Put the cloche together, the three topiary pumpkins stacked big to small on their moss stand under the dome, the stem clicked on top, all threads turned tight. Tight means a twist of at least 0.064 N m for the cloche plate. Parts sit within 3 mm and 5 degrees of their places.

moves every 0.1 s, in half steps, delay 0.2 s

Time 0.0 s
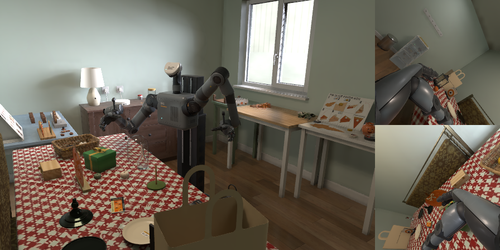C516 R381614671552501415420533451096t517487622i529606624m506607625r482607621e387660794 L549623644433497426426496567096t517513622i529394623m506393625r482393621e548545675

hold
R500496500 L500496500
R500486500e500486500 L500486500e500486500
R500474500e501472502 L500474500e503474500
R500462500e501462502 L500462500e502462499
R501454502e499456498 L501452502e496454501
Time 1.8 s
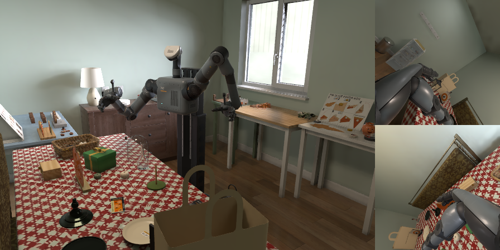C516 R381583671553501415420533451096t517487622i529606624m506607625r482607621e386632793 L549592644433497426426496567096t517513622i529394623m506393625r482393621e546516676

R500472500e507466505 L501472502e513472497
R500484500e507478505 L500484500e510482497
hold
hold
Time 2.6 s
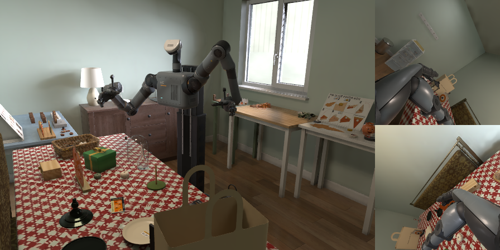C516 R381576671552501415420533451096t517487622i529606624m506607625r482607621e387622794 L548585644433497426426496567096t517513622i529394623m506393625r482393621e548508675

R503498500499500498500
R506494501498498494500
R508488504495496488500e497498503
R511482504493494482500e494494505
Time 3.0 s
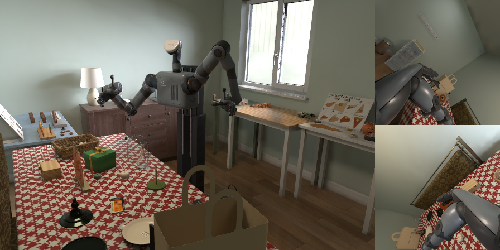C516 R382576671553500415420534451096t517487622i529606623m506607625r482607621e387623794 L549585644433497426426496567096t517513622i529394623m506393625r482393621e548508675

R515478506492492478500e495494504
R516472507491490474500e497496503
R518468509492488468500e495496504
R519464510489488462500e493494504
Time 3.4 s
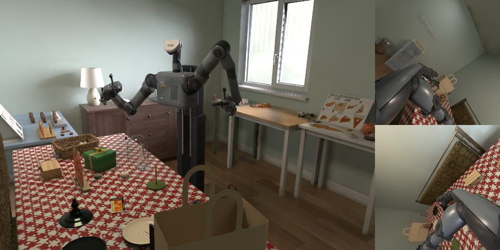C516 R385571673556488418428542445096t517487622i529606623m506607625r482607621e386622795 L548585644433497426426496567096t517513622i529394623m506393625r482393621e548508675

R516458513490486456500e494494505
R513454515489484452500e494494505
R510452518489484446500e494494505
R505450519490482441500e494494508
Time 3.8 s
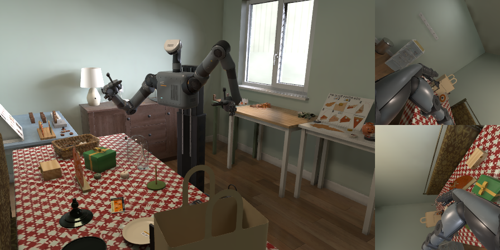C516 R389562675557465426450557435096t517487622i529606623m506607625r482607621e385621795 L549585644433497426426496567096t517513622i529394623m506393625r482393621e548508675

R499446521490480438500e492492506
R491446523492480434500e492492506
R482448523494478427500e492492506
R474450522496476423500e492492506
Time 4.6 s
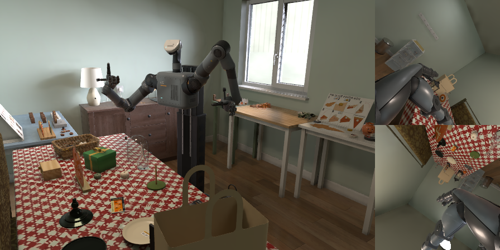C516 R381538685510419443541556428096t517487622i529606623m506607625r482607621e381616799 L549585644433497426426496567096t517513622i529394623m506393625r482393621e548508675

R430486504506470401500e492490506
R425496497508470397500e492488506
R423510492511470392500e492488506
R420524486512468383500e489486506
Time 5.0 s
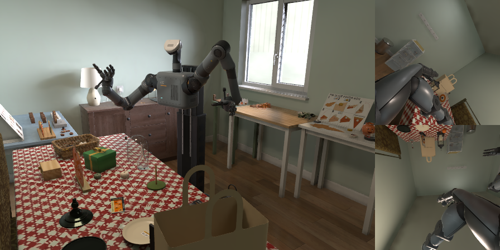C516 R365534686467430436582512444096t517487622i529606623m506607625r482607621e379613801 L549585644433497426426496567096t517513622i529394623m506393625r482393621e548508675

R421538483513466378500
R427550480515466371500
R434560477515468365500
R447570477515470362500
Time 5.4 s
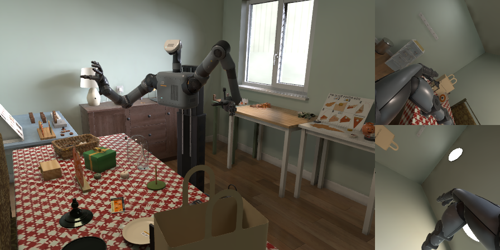C516 R347542682445482419573441464096t517487622i529606623m506607625r482607621e376610802 L549585644433497426426496567096t517513622i529394623m506393625r482393621e548508675

R461574478514474361500
R473574481515478362500e491484502
R484572484515482365500e489480506
R494568489515488371500e491482505
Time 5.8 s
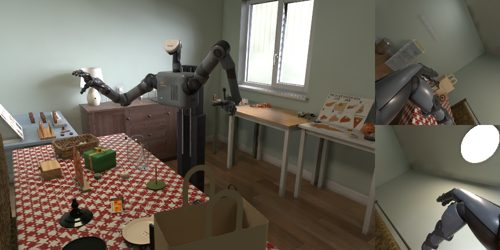C516 R337560676478537410494407463096t517487622i529606623m506607625r482607621e374606803 L548585644433497426426496567096t517513622i529394623m506393625r482393621e548508675

R501564494517492377500e493486504
R506560498519498382500e491484502
R508554501520502390500e490484503
R508550504521506397500e491484505
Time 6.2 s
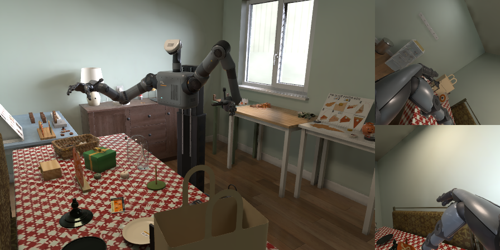C516 R338575674530544416425456450096t517487622i529606623m506607625r482607621e372602804 L548585644433497426426496567096t517513622i529394623m506393625r482393621e548508675

R509548508523510406500e493484504
R510544509526514413500e493484504
R509540511527516420500e493484504
R507538512525516427500e494486502
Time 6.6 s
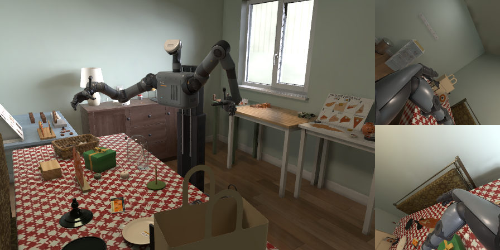C516 R341586675554524419417529453096t517487622i529606623m506607625r482607621e370599805 L548585644433497426426496567096t517513622i529394623m506393625r482393621e548508675

R507536515526518434500e495488504
R508532516525518440500e495488504
R507530518525518445500
R507528518526516453500
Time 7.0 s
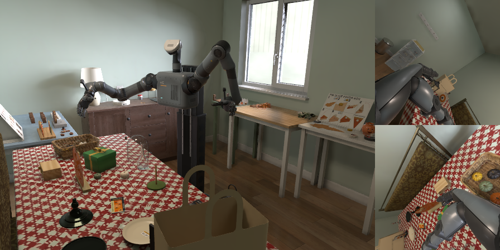C516 R343594678552511415442577474096t517487622i529606623m506607625r482607621e369596805 L548585644433497426426496567096t517513622i529394623m506393625r482393621e548508675

R507524518524516460500
R507522515522516464500
R507518515518514469500
R506514513517510473500
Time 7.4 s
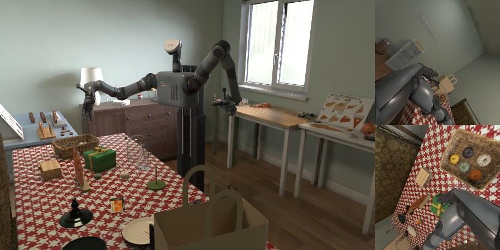C516 R345600682544509411471595495096t517487622i529606623m506607625r482607621e368594806 L548585644433497426426496567096t517513622i529394623m506393625r482393621e548508675

R505512512513508478500
R505510509511508485500
R504508507509506490500
R502504506506504492500
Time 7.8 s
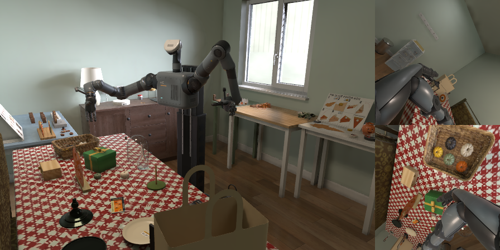C516 R346603684539512409490599509096t517487622i529606623m506607625r482607621e368593806 L548585644433497426426496567096t517513622i529394623m506393625r482393621e548508675

hold
hold
R500500500
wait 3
L503500500
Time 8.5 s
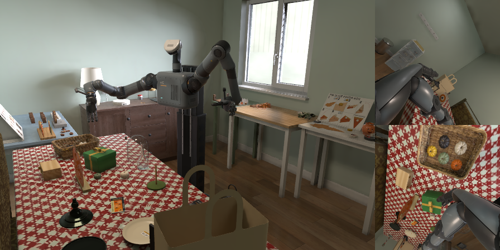C516 R346604685537514408494599513096t517487622i529606623m506607625r482607621e367593806 L549585644433497426426496567096t517513622i529394623m506393625r482393621e548508675

L507500502502498499500
L511500504502498496500
L515498506503496495500
L519498505505494493500e481498490
L524498506506494492500e477500485
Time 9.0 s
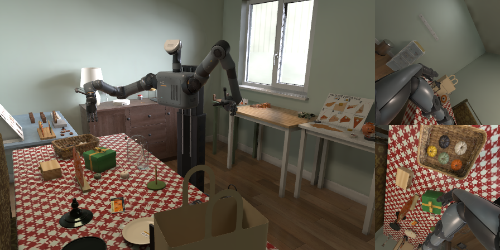C516 R346604685537514408494599513096t517487622i529606623m506607625r482607621e367593806 L550585644434499425425497566096t517513622i529394623m506393625r482393621e547507675

L526496509507494489500e478500487
L530494511508492488500e477498485
L536492512510492487500e473500483
L539490512508492485500e471504480
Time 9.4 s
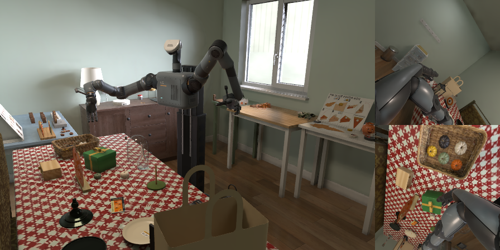C516 R346604685537514408494599513096t517487622i529606623m506607625r482607621e367593806 L556585646438508422422499562096t517513622i529394623m506393625r482393621e543507673

L540486514509490482500e466506478
L540482514510490481500e462506477
L540478514512490480500e460510474
L540474514511488478500e459516472
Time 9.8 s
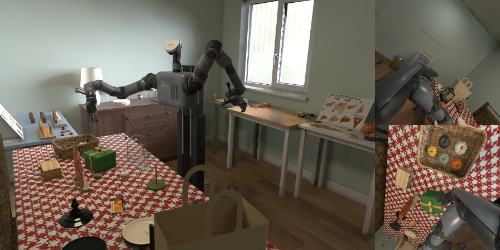C516 R346604685537514408494599513096t517487622i529606623m506607625r482607621e367593806 L565583649445521419418505557096t517513622i529394623m506393625r482393621e537508668

L540470514512488477500e454522470
L537466513511490475500e455526467
L535460510512490474500e452532467
L532456507514490473500e451540466
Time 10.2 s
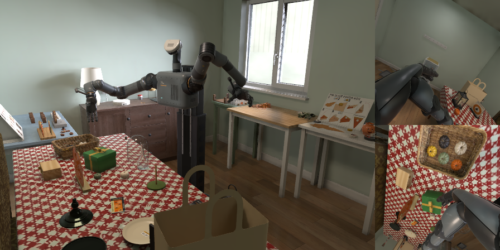C516 R346604685537514408494599513096t517487622i529606623m506607625r482607621e367593806 L574577652457537418415514551096t517513622i529394623m506393625r482393621e527511662

L527454504513492471500e452548464
L520452499513494471500e454556463
L513450494514494470500e452564464
L507450489513496469500e456570466
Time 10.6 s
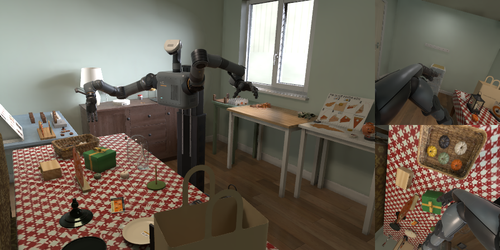C516 R346604685537514408494599513096t517487622i529606623m506607625r482607621e367593806 L582568654472553420416527548096t517513622i529394623m506393625r482393621e516520654

L499452483514498467500e459580469
L494454477516500469500e461588472
L486460470517500470500e466598478
L479468465518502469500e470606483
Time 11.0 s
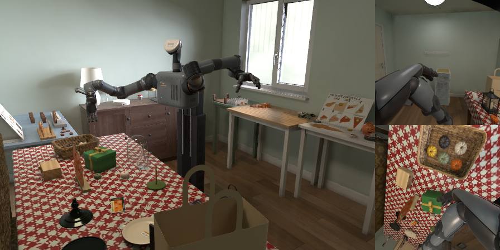C516 R346604685537514408494599513096t517487622i529606623m506607625r482607621e367593806 L583557651488567427424541550096t517513622i529394623m506393625r482393621e506535647

L474476459518504469500e480608491
L469480456520506471500e486614496
L463476455517506470500e501614504
L457464455508504470500e516608513
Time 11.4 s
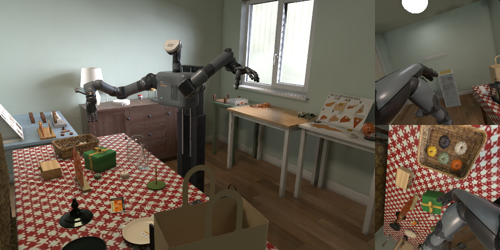C516 R346604685537514408494599513096t517487622i529606623m506607625r482607621e367593806 L579551643504578438435550558096t517513622i529394623m506393625r482393621e500558643

L446452451503506466500e527606517
L431454445502510467500e539600522
L413470440503516469500e544596528
L398494434507520471500e549594537
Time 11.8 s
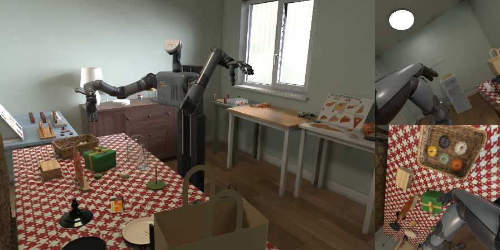C516 R346604685537514408494599513096t517487622i529606623m506607625r482607621e367593806 L569542633522579443452560564096t517513622i529394623m506393625r482393621e503583645

L391520432512522474500e553590545
L385544434515526480500e561580551
L382556437512530493500e575564549
L391544447506530513500e585536536
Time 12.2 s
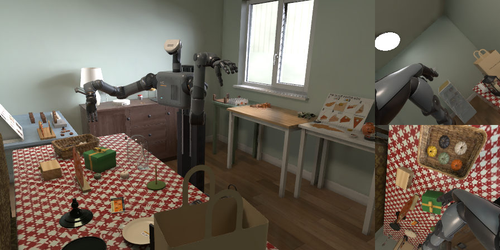C516 R346604685537514408494599513096t517487622i529606623m506607625r482607621e367593806 L547543618531578446475562574096t517513622i529394623m506393625r482393621e514604653

L406520462500528528500e586504519
L417504475501526538500e580484509
L419502487505524540500e576474504
L417506494510522541500e576468507
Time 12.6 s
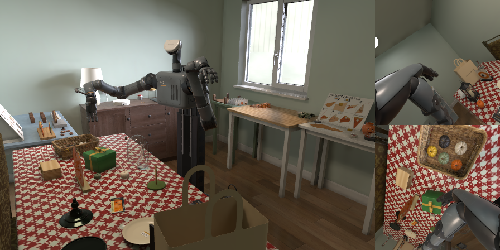C516 R346604685537514408494599513096t517487622i529606623m506607625r482607621e367593806 L523551608512582445485557581096t517513622i529394623m506393625r482393621e532612661

L414514494513522541500e576466513
L409522490516524541500e578464521
L404528491520528546500e577462527
L402532498522528552500e575462534
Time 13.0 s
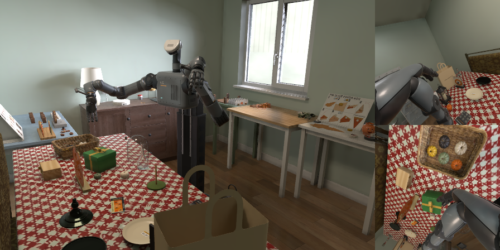C516 R346604685537514408494599513096t517487622i529606623m506607625r482607621e367593806 L503555605479586453484544588096t517513622i529394623m506393625r482393621e549606663

L407536507528526555500e568462535
L416534515536522556500e560458531
L425532523543518555500e553456529
L432528528548514554500e546452527
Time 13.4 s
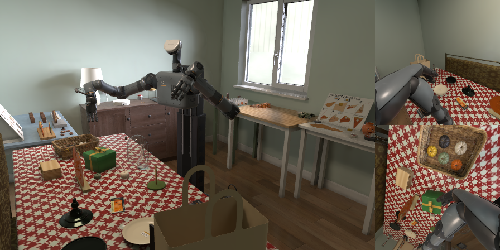C516 R346604685537514408494599513096t517487622i529606623m506607625r482607621e367593806 L481564606441578478490520598096t517513622i529394623m506393625r482393621e565597670

L442524530552508553500e538454523
L453526528552504547500e532456523
L465536524546504540500e528464524
L486554517525510526500e526484531
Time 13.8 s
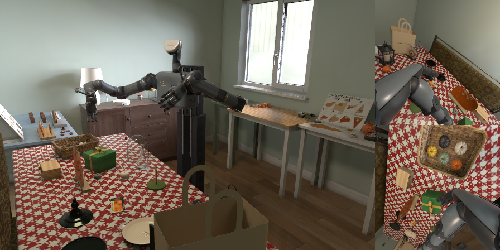C516 R346604685537514408494599513096t517487622i529606623m506607625r482607621e367593806 L466571613415551510499479598096t517513622i529394623m506393625r482393621e575587675

L506564511498514507500e520508533
L519560507479516494500e513522531
L521552506474514488500e506526526
L519546505473514486500e504524523
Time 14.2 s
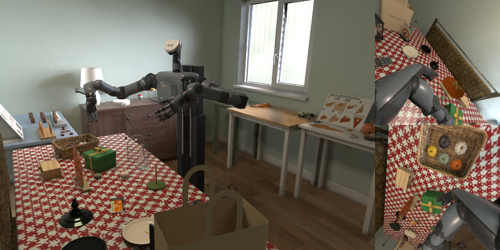C516 R346604685537514408494599513096t517487622i529606623m506607625r482607621e367593806 L464583617410538523510467594096t517513622i529394623m506393625r482393621e580583682

L517542504474512485500e504520520
L517538504478510487500e503520519
L514532504480510488500e501518517
L513530503483510488500e502514514
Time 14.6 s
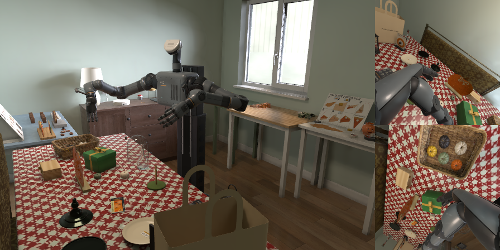C516 R346604685537514408494599513096t517487622i529606623m506607625r482607621e367593806 L469594618417551523517484597096t517513622i529394623m506393625r482393621e582588687

L511526504485508492500e502512514
L511522504488506492500e503510513
L508516504489504493500e501508510
L507512502491504495500e498508507
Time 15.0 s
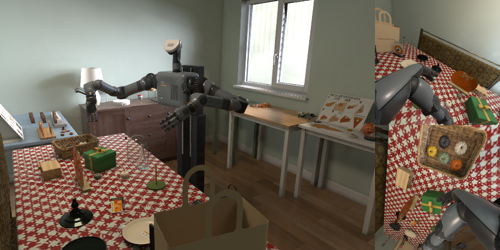C516 R346604685537514408494599513096t517487622i529606623m506607625r482607621e367593806 L472601619423560521523495597096t517513622i529394623m506393625r482393621e582592691

L504508502495504497500
L501506502
hold
hold
